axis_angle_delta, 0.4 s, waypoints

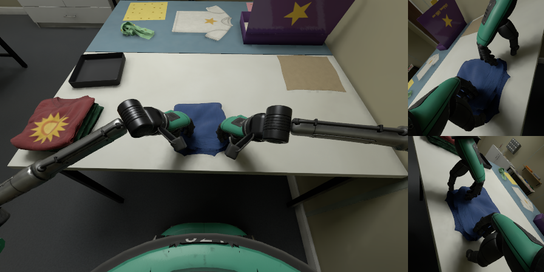R 397 -79 816, -3 -3 -100, 80 60 -4, 42, tips 15 18 125, 21 75 125, 4 75 125, -12 76 122, -28 78 109. L 416 71 817, -2 1 -100, -80 60 3, 42, tips 15 -18 124, 21 -75 125, 4 -75 125, -12 -75 122, -27 -78 109. Base. Head 0 51. Camera 122 0 1298, 54 0 -84, 0 -100 0

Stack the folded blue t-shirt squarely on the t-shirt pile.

right position: -1.9 -1.3 0.4; rotation: -0.61 0.79 -0.02 2.6; gripper: 4.2; thumb: 0.0 0.0 0.0; index: 0.0 0.1 0.0; middle: 0.0 0.0 0.0; ring: 0.0 0.1 0.0; little: 0.0 0.0 0.0
left position: -2.9 1.8 0.2; rotation: 0.62 0.78 -0.05 3.1; gripper: 4.2; thumb: 0.0 0.0 0.0; index: 0.0 0.0 0.0; middle: 0.0 0.0 0.0; ring: 0.0 0.0 0.0; little: 0.0 0.0 0.0
base: 0.0 0.0 0.0
head: 0.0 -0.1
